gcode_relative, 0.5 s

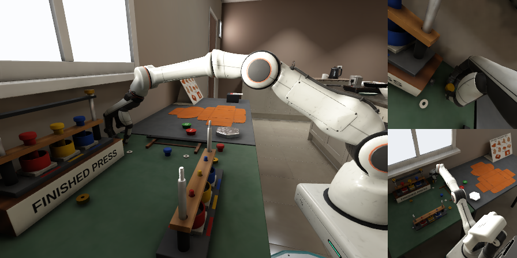R 856 -284 30, 0 0 -100, 98 -20 0, 21, tips 22 44 176, 34 87 178, 8 85 177, -14 57 86, -30 57 77. Base. Camera 509 453 337, 4 -94 -33, -100 -4 0

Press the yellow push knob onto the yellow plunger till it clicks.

G91 G1 X-9.2 Y9.1 Z24.3 A0.0 B0.0 C0.0 S6.1
M100 (ring) -0.8 0.9 -3.8
M100 (little) -0.8 1.1 -3.1
